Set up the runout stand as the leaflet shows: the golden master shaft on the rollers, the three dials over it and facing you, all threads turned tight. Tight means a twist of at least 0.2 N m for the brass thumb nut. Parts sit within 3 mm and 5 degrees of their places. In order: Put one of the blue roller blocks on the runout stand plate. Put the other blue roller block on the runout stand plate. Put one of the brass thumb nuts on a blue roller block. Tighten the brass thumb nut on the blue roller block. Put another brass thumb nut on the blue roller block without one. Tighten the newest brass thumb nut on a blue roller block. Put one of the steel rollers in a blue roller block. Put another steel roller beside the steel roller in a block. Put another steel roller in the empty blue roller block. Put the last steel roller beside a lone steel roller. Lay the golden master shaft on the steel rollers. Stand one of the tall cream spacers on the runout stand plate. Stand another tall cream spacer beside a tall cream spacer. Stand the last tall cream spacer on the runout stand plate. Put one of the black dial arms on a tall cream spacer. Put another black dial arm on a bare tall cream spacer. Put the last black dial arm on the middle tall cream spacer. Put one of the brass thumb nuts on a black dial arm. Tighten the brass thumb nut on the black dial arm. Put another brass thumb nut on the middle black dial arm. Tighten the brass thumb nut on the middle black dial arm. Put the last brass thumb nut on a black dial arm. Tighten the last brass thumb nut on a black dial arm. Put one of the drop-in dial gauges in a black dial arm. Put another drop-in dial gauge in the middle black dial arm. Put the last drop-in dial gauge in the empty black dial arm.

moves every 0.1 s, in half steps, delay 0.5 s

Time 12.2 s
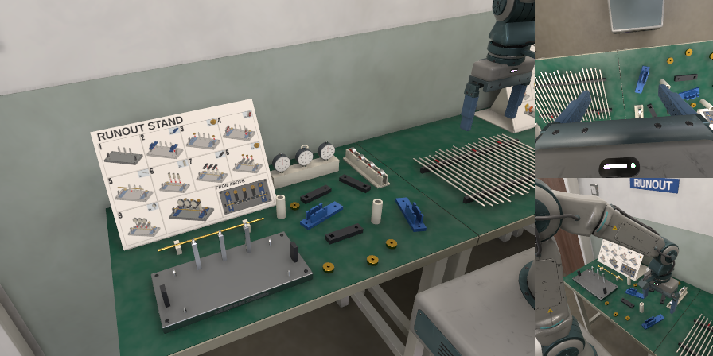C532 R607593438500600499407500464110e608488363

hold
R493500501500498500500
R484498503500494500460
R467498505500488500460
R447496507500482500462
R425496506501476501500
R408494505501472501500
R408494502500470500500
R419496500500474500500
R439496498501480501500
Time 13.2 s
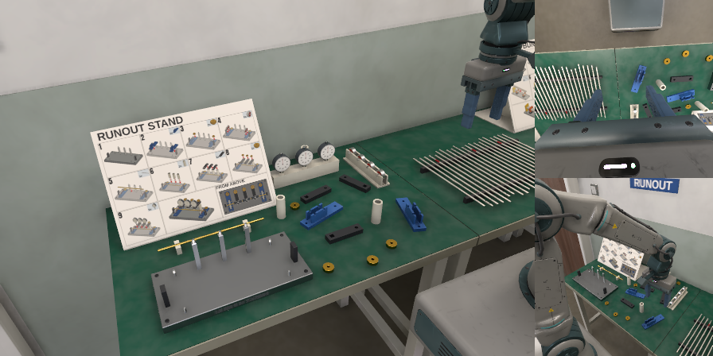C532 R602593438501600499409500458069e608488363

R460496498501486501500
R479500497
hold
hold
hold
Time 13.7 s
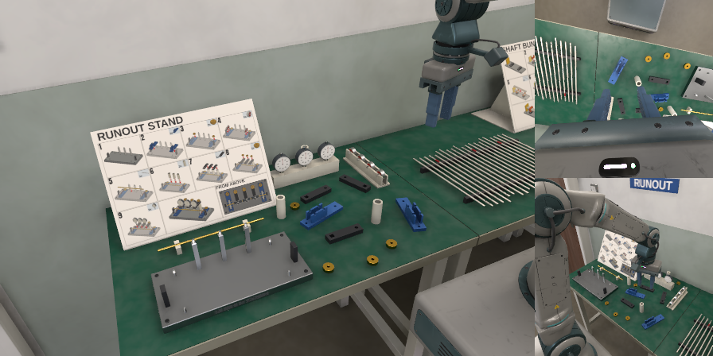C532 R579591439500600500423500436042e604489366

hold
R501510504500502500500
R504526507500508500500
R505550512500516500500
R507570517500524500500
R509590522500530500500
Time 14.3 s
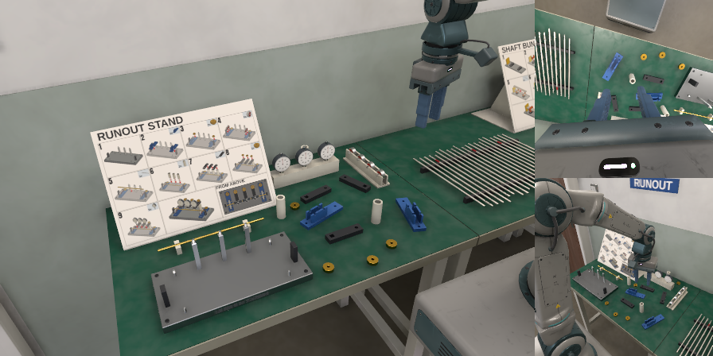C532 R576591439500600500425500434042e603489367

R510602526500532500500
R511608528500534500500
R511608528501536501500
R511608528501536501500
R511604525500534500500
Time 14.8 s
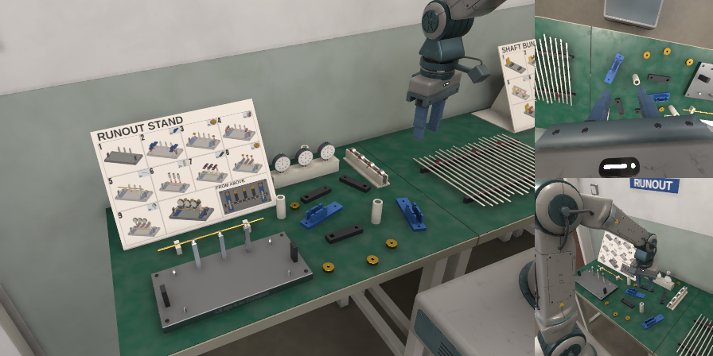C532 R578604442500600500416500445042e601492378

R510594523500532500500
R507580520501526501500
R506558513501518501500
R505536509500512500500
hold
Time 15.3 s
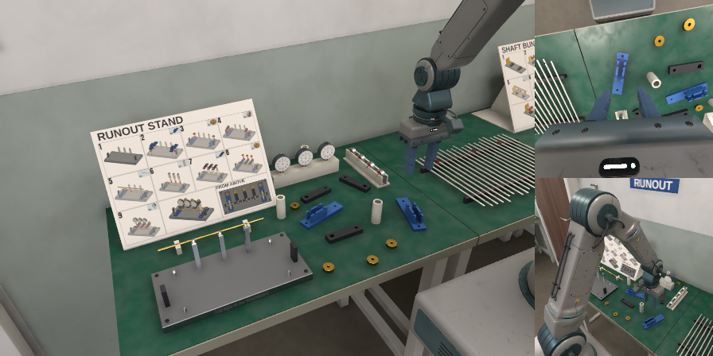C532 R580633449500600500403500474042e594504402

R500504500
hold
R500500500
hold
R500506500
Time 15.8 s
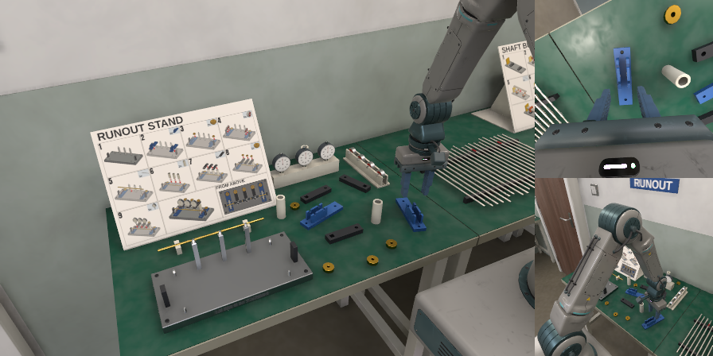C532 R582649453500600499400500493042e592512412

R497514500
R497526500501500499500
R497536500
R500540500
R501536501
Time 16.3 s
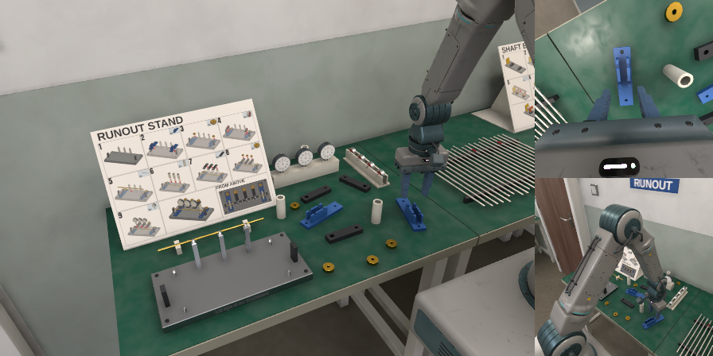C532 R582649453500600499400500493042e592512412

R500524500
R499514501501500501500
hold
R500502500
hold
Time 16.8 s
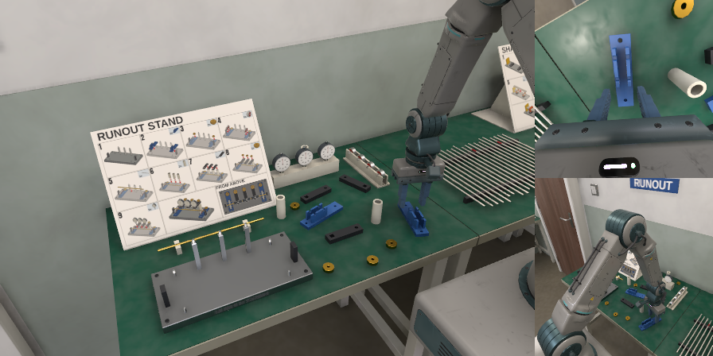C532 R582658453500600500400500493042e590517417

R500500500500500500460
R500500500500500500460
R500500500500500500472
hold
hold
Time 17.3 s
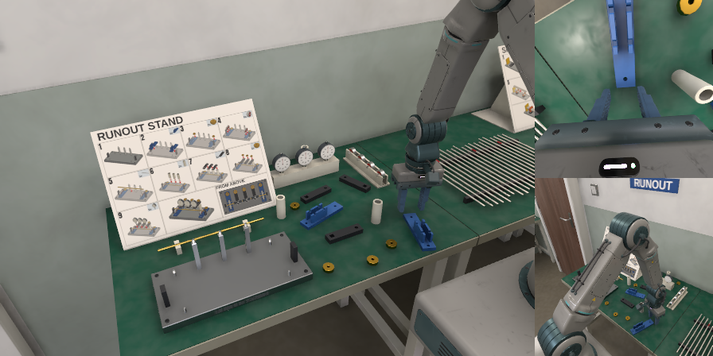C532 R582661453500600501400500493042e590520419

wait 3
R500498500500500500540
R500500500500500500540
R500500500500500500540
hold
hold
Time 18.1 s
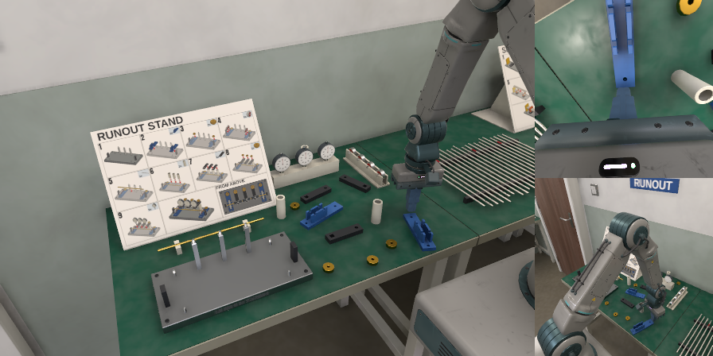C532 R582661453500600501400500493000e589520419

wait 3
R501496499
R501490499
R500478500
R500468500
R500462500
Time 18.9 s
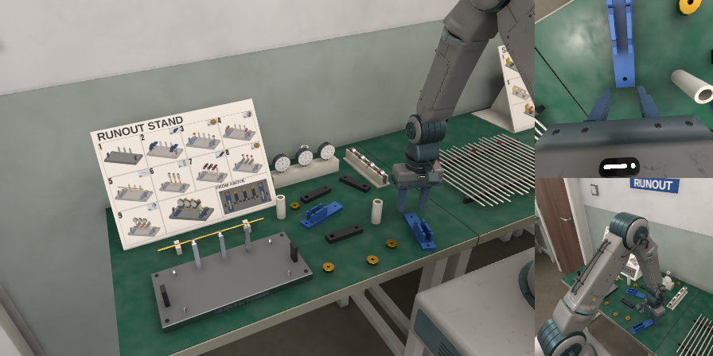C532 R582660453500600501400500493042e589520419

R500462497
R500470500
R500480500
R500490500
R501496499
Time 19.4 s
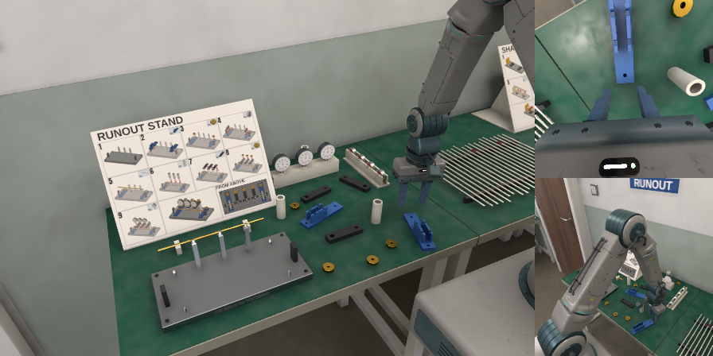C532 R582654453500600501400500493042e590515415

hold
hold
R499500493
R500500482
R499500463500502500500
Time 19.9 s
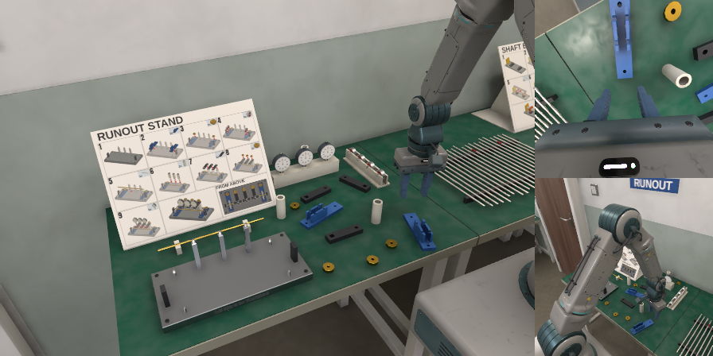C532 R582649452500600501400500493042e591512412

R500500449
R501500441
R500500443500502500500
R500500457
R500502473
hold
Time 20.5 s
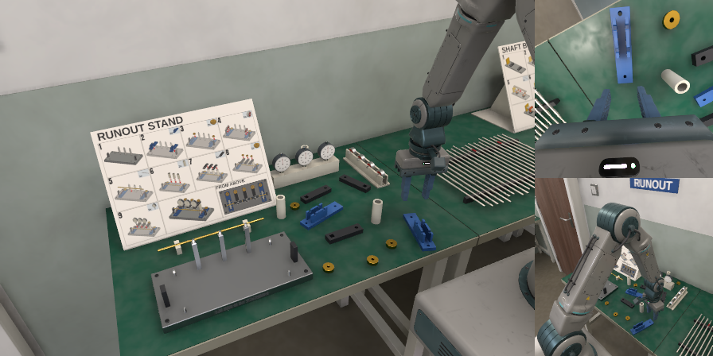C532 R582649447500600501400500494042e591510409

R500500497
hold
hold
R500510497499500499500
R500524497
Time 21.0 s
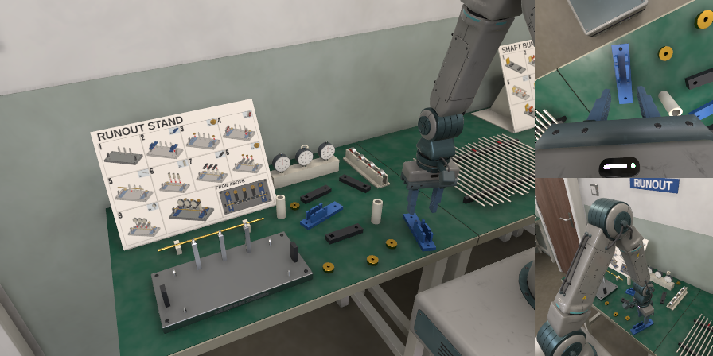C532 R582649436500600501400500495042e590508406

R500540500
R501550499
R501542499499498501500
R500524500
R500510500500500500500
hold
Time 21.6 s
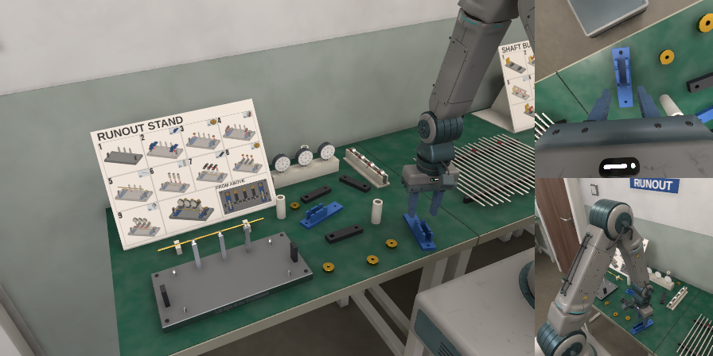C532 R582653435500600500400500495042e588511410

hold
R500500500500500500460
R500500500500500500460
R500500500500500500475
hold
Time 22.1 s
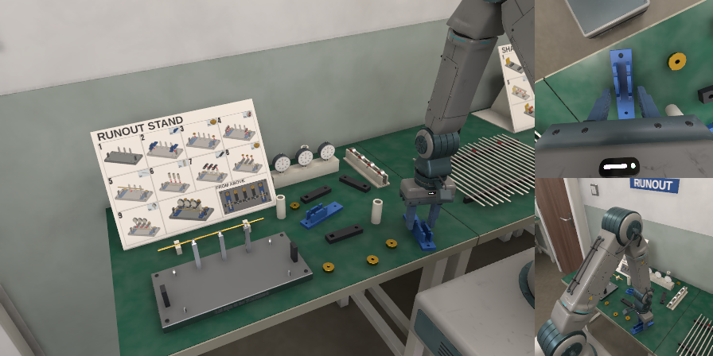C532 R582660435500600499400500494042e588516415

hold
hold
R500492500
R500482500
R500462500
R499442499
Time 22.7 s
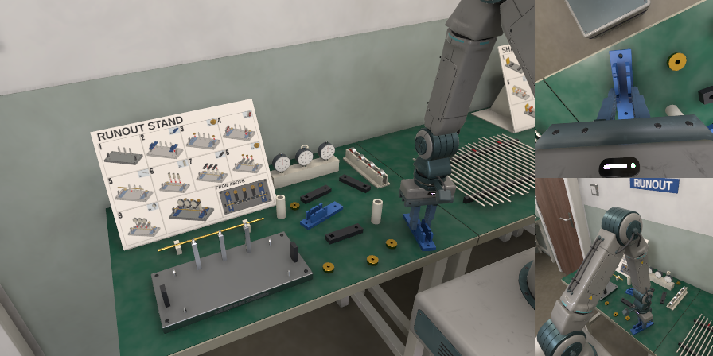C532 R582660435500600499400500494023e587516415

R492424497
R481418493500498500500
R455432489500494500500
R430452482500492500500
R406476476500490500500
R390490472500488500500
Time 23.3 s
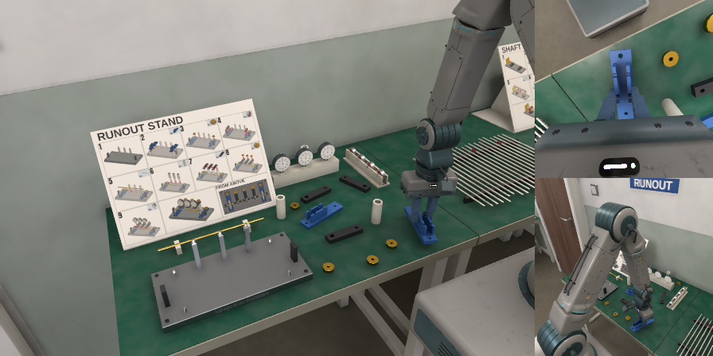C532 R581651435500600499400500494023e589507405

R384498472500488500500
R384498469500488500500
R384498469499486501500
R386498471500486503500
R384500472501488501500
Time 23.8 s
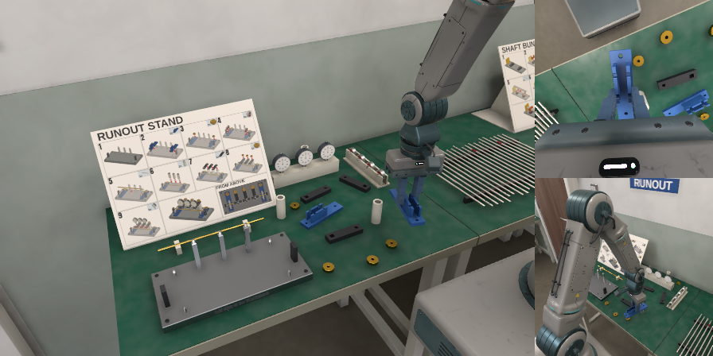C532 R564638431501600500401501487023e581501392

R384498472500488500500
R384498469500488500500
R388498471501488501500
R395506473501488501500
R406516476499490501500
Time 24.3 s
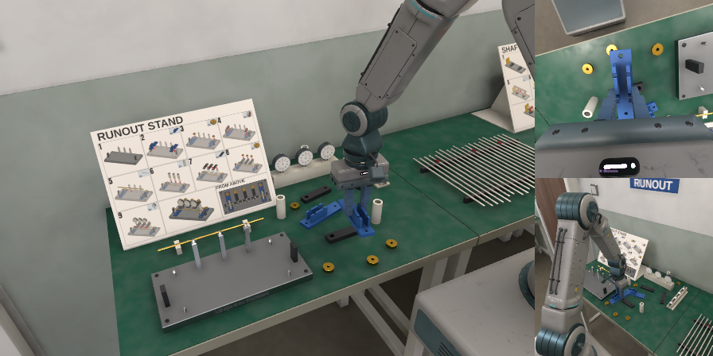C532 R533638423500600500403500476023e566506387

R432530483499492501500
R458538489
R480536496501498501500
R494526500
R501514501
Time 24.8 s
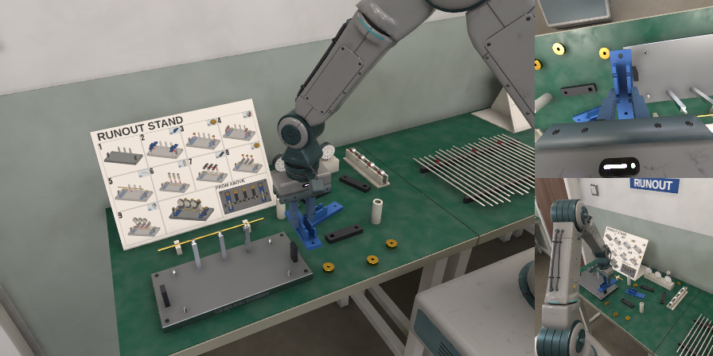C532 R504639416501600501406501465023e551514384

hold
hold
hold
R500500500
R499504501
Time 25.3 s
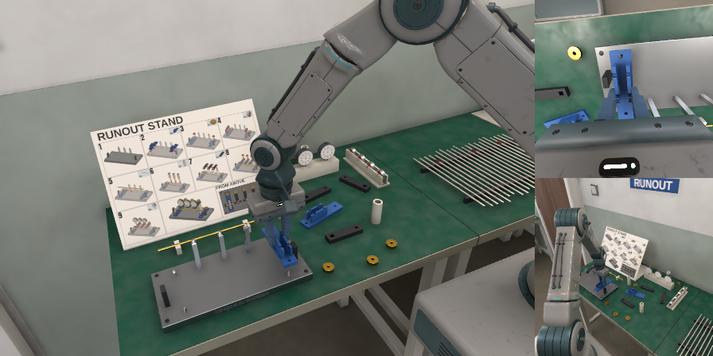C532 R495647414500600500407501462023e545521385

R498506504
R497508505499498499500
R498508504
R500510500500500500500
R500508500
R500508500
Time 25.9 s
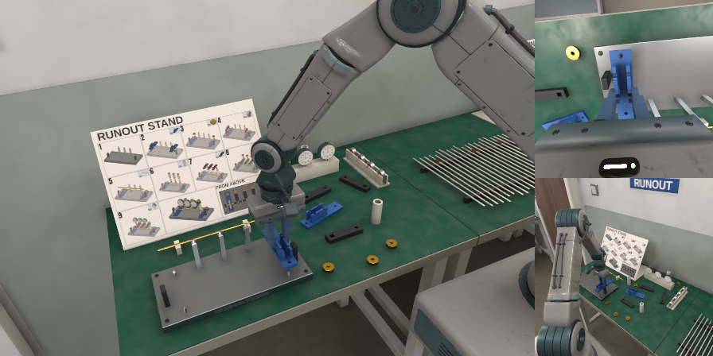C532 R495648414500600500407500463023e545521385

R500510500
R500510500
R501510499
R500510500
R500510500
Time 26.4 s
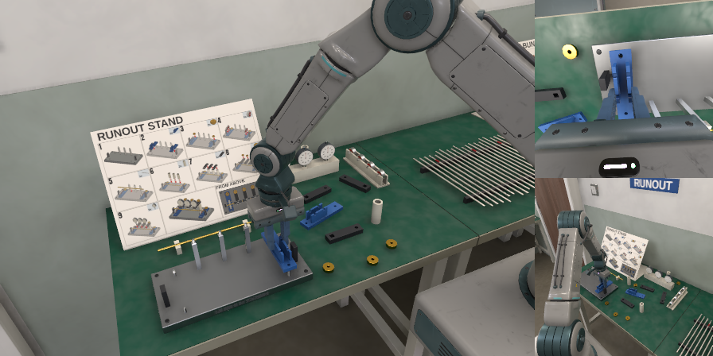C532 R495651414501600500407501462023e543523387

R500508500
R500508500
R500508500
R500506500
hold
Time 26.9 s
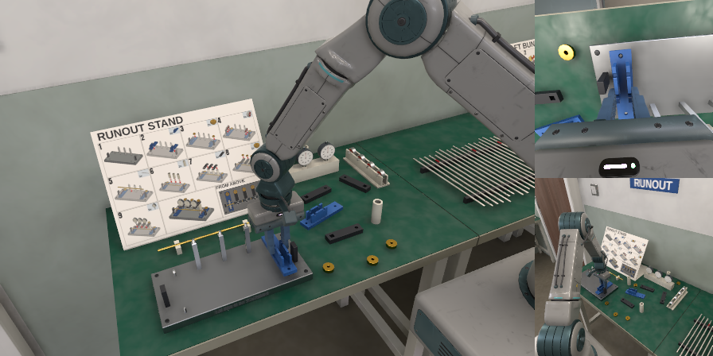C532 R495654414501600500407501462023e542525387

hold
R500500500500500500510
R500500500500500500507
hold
hold
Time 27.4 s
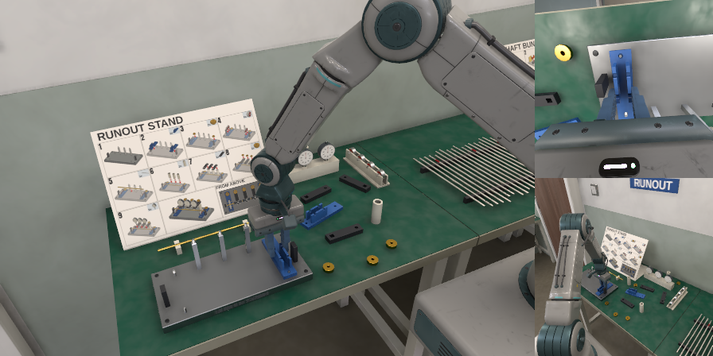C532 R495656414501600500407501462023e541526388

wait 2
R503494500
R503486500
R503470503500502500500
R507456507500508500512
R517452522500522500500
R532458541500538500500
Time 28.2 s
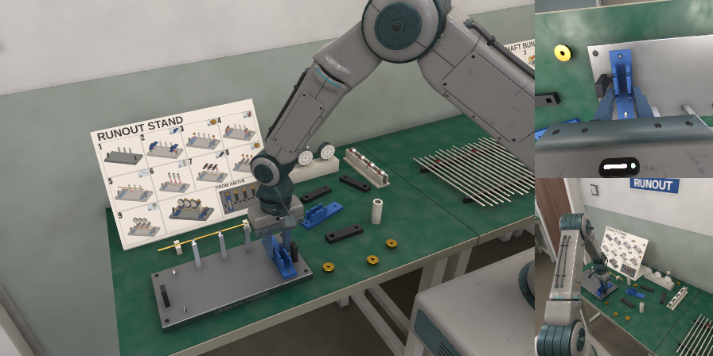C532 R495656414501600500407501462030e541526388

R547474565499556501500
R558488583499572501500
R566496592500582500500
R568500595500586500500
R567504593500584500500
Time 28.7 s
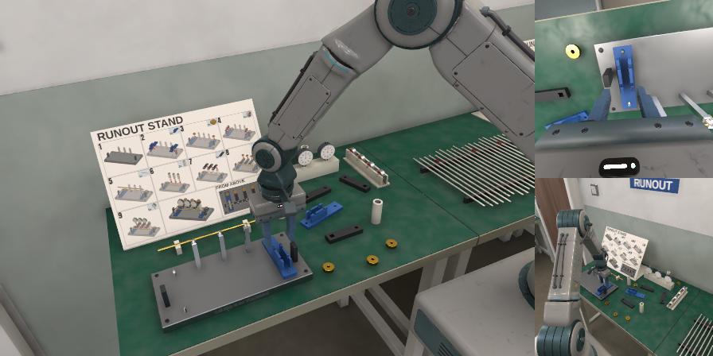C532 R498646418501600500404501473042e547520387

R566508589500578500500
R553514571500564500500
R539520553500548500500
R521520532501530501500
R510518515501514501500
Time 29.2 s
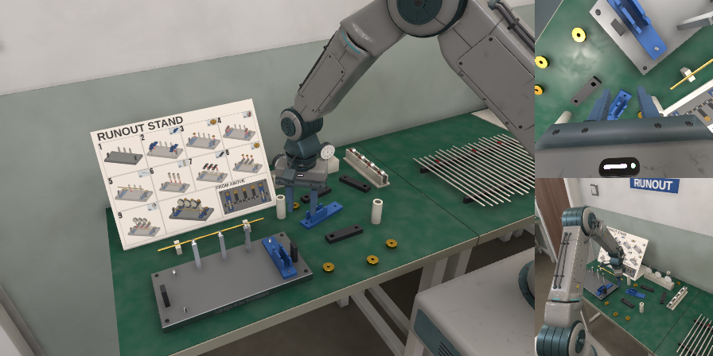C532 R514644440500600500409500542042e551520394

R504510504
hold
hold
hold
R501506499
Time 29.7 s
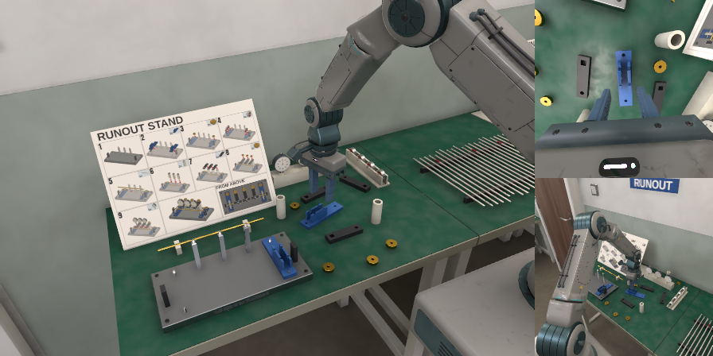C532 R524648455500600500438500578042e551525401

R501514501
R501528501499500499500
R501538501
R501540501
R501536501
R500526500
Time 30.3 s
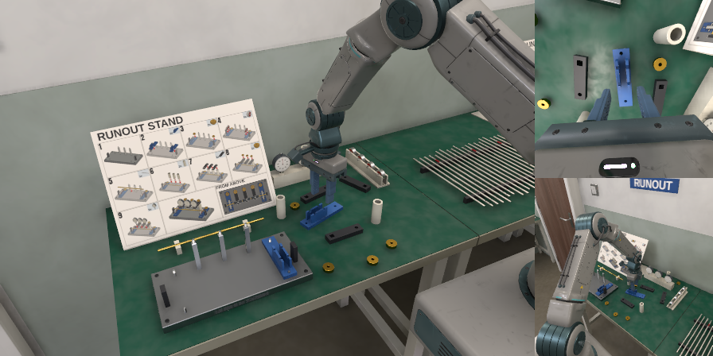C532 R525650455500600500438500579042e551526402

R500514500
R500504500
hold
R500500500500500500460
R500500500500500500460
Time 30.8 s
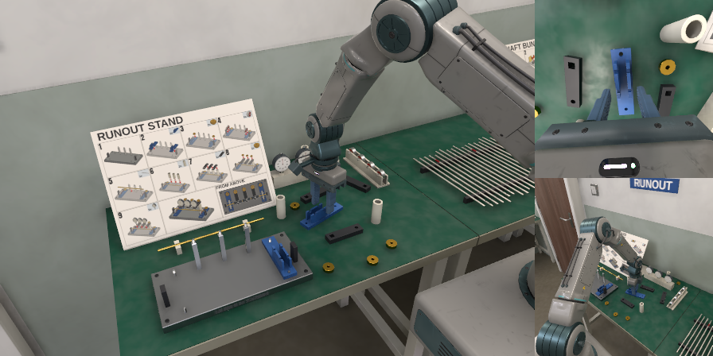C532 R525659456501600500438501579042e549533405

R501500499500500500466
hold
hold
R501500501
hold
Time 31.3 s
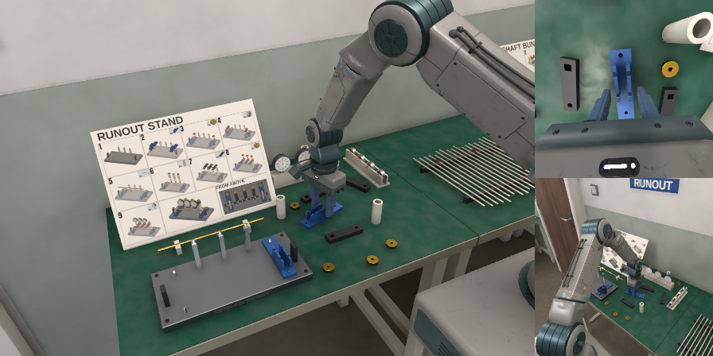C532 R525660456500600500438500579022e549533406

hold
R500500500
hold
R500494500
R500484500
R500464500
R497444497
R487428488500494500500
R472422477500488500500
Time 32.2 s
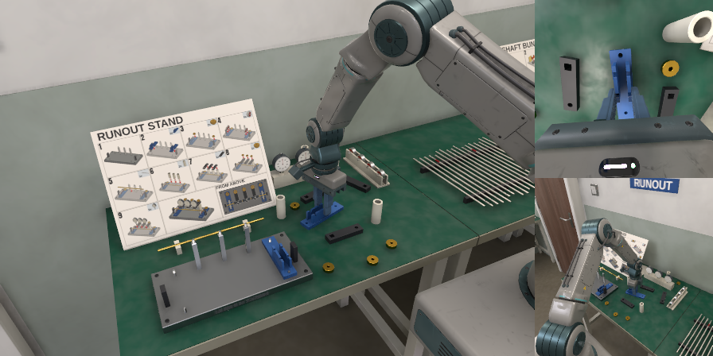C532 R525660456500600500438500579023e549533405

R451430463500478500500
R434442449500470500500
R419454439500464500500
R413462433500462500500
R411468430500460500500
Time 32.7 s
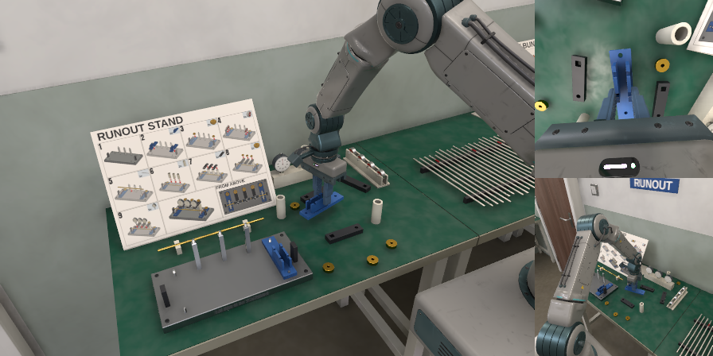C532 R523647454500600500436500577023e551524399

R408472430500458500500
R408476430500458500500
R406478428500458500500
R406482428500460500500
R406486428501460501500
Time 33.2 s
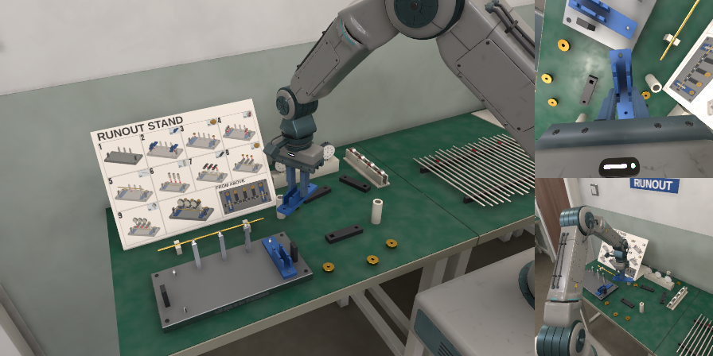C532 R504634439500600500416500554023e548519387

R406492428501458501500
R406494428500458500500
R406498428499458501500
R408504430499458501500
R413512433500460500500
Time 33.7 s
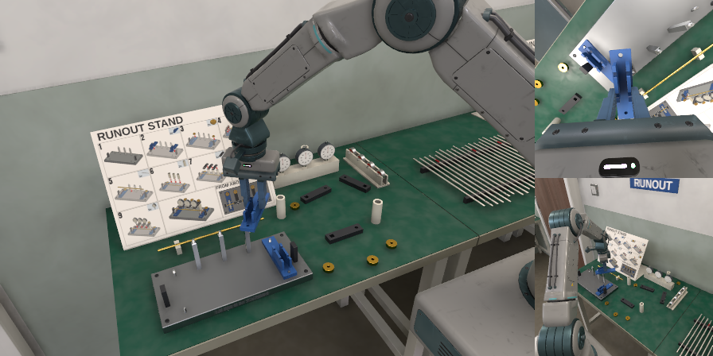C532 R479628420501600500402501519023e540523379

R423524440500466500500
R442542456500474503500
R461560471500482503500
R481570488
R493572495500498500500
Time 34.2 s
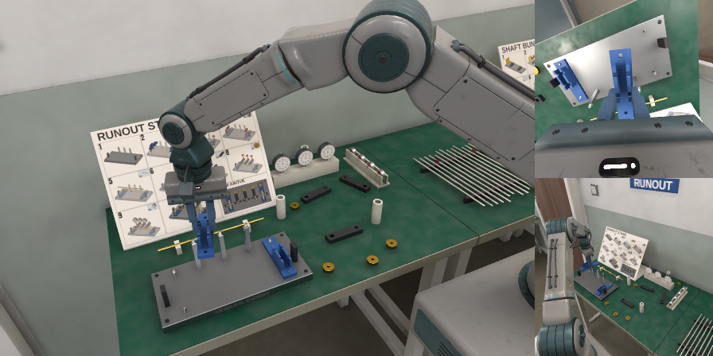C532 R453628401500600500402500479023e528536373

R500554500
R500532500
R501514501
hold
hold
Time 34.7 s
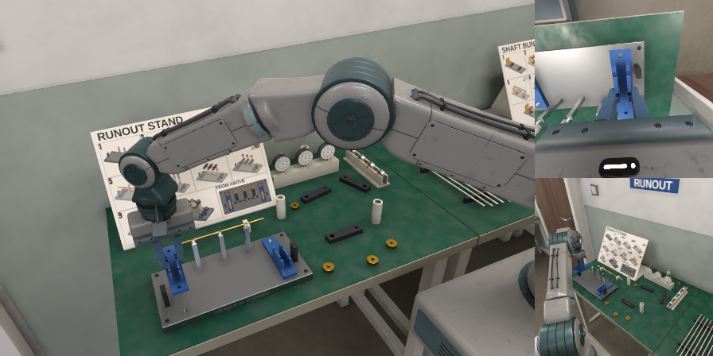C532 R442641393500600500407500462023e521550372

hold
hold
R500500503
R500502506
R501506504
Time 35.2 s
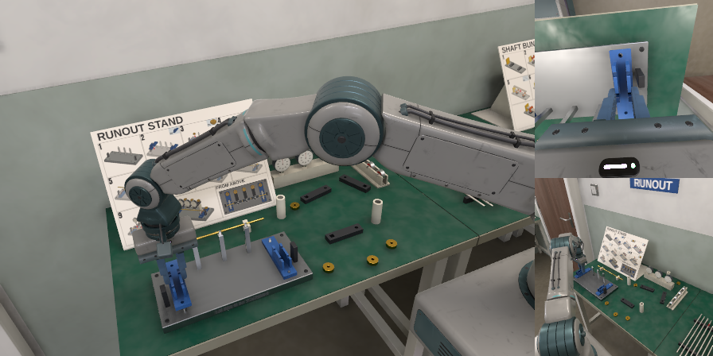C532 R442650393500600500407500462023e520555372

R501508501
R500510500
R500510500
R500510500
R500508500
R500508500
R500510500
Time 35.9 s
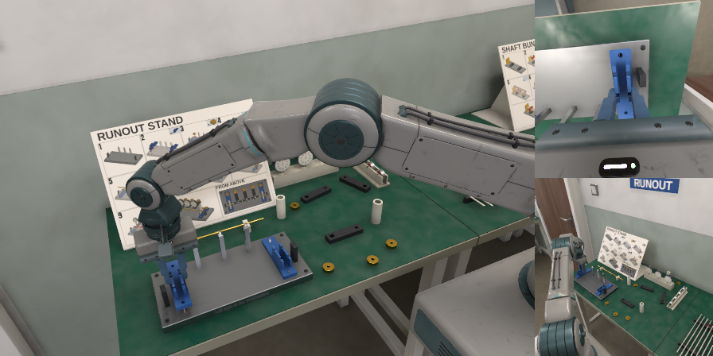C532 R442651393500600500407500462023e520556373

R501512499
R501514499
R500498500
hold
hold
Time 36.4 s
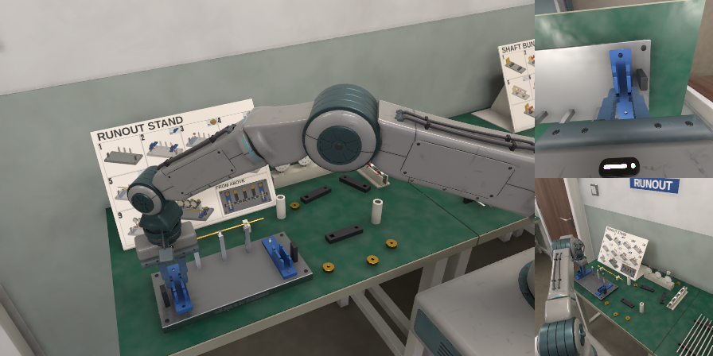C532 R442654393500600500407500462023e519557373

hold
hold
hold
R501496501
R501494501497500500500
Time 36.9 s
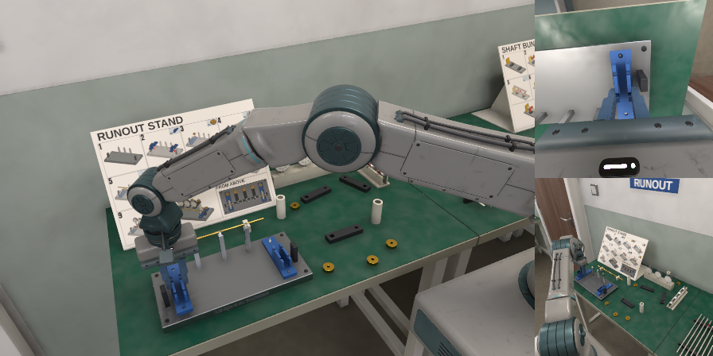C532 R442654393500600500407500462023e519558373

hold
R501502501
R501508501
R501510501
R500508500
hold
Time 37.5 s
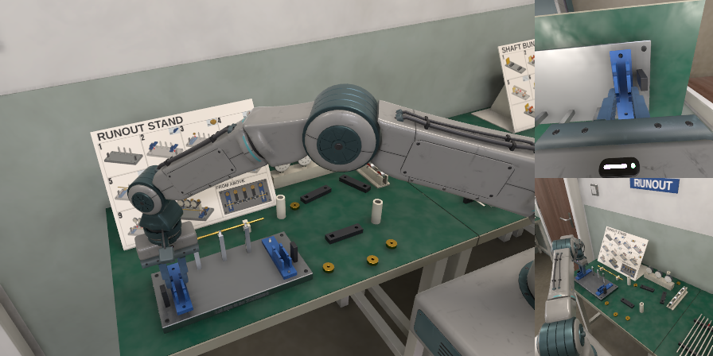C532 R442653393500600499407500462023e519558373

hold
R500500500501500501510
R500500500501500501507
hold
hold
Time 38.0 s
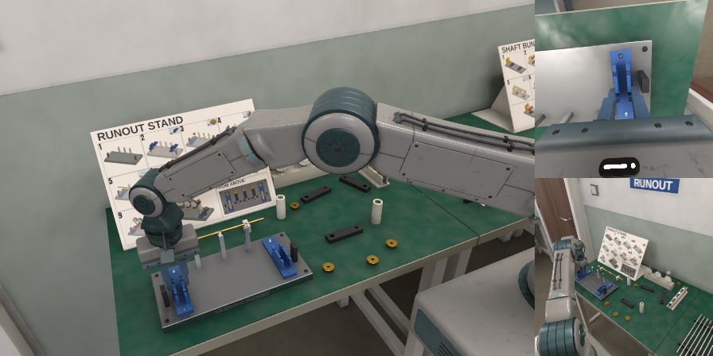C532 R442655393500600499407500462023e519559373

R501500501
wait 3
R500494500
R503486500
R511474501500498500500
R525464504500494500511
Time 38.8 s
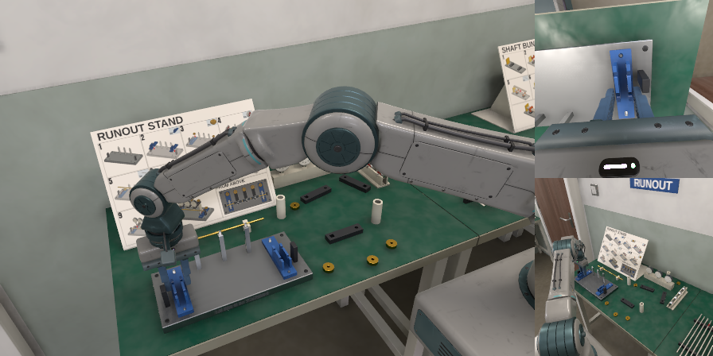C532 R442655394500600499407500462030e519558373

R549460510500488500500
R577462514500484500500
R598468517500480500500
R612476521501478499500
R618484521501476499500
R619488520499474499500
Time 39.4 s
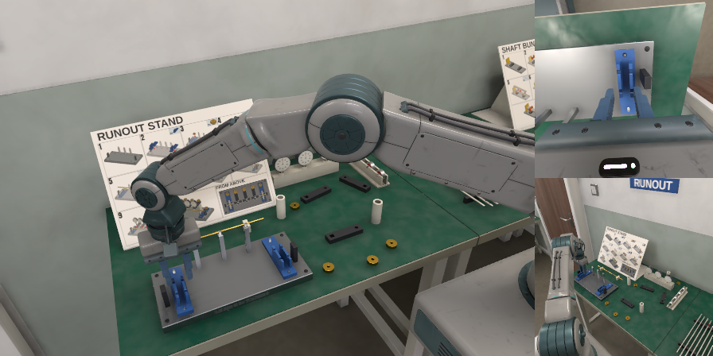C532 R445650394500600499409499459041e523548374

R619492520499474499500
R619496522501476499500
R618502521501476499500
R618504521500476497500
R619508522499476499500
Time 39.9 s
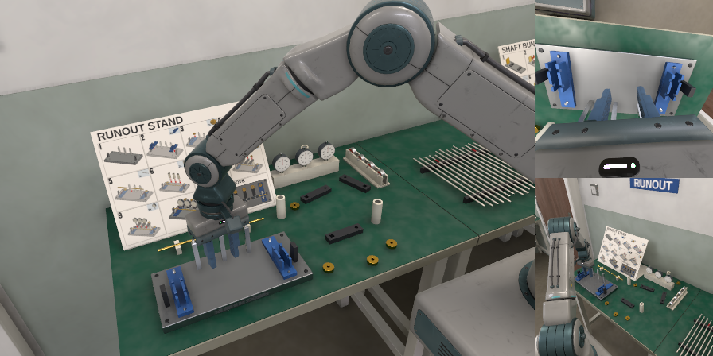C532 R473643399499600500419499442041e539524378

R618512521500476500500
R618516521501476499500
R616520519501474499500
R613524522500476500500
R609528520499478499500
